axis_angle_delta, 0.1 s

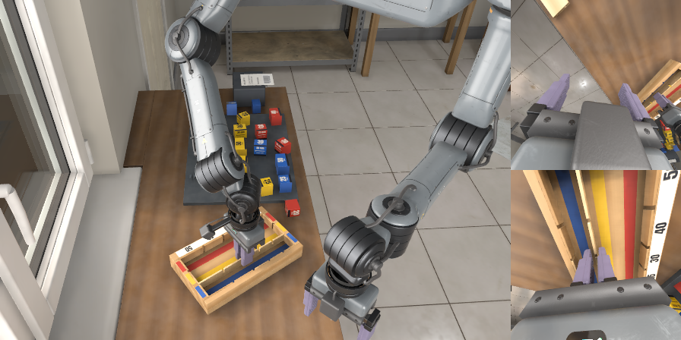R 354 -83 45, 0 0 -100, -24 -97 0, 13. L 460 214 205, 0 0 -100, 0 -100 0, 94. Base. Camera 895 374 946, -59 -46 -66, -63 78 1

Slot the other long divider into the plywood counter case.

right position: -0.1 -0.3 3.3; rotation: -0.16 0.04 0.99 0.2
left position: 0.0 0.0 0.0
base: 0.0 0.0 0.0
